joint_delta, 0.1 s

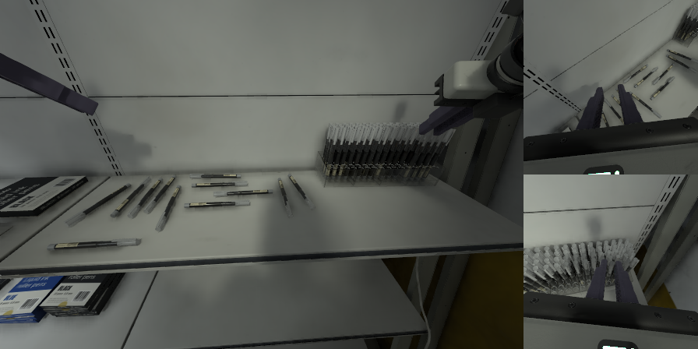R joints 122 47 -92 94 75 -80 52, 627 -266 1253, 75 -7 -66, -8 -100 2, 16. L joints 101 82 -37 105 102 -103 12, 405 405 1314, 70 -23 -67, -31 -95 0, 30. Torso joints 373. Base. Head 13 31. Camera 158 20 1366, 84 20 -51, 23 -97 0

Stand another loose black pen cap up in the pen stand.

R509503506509506487503500 L500501500500501500500500 B500500500
